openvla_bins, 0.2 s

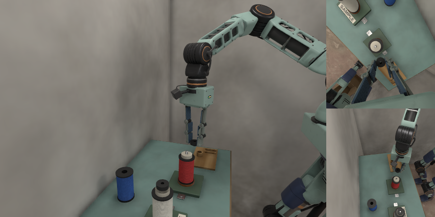R 109 102 679, 1 96 27, -75 -17 64, 30. Camera 437, 0 -96 -27

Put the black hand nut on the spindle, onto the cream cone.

117 122 110 128 103 121 35
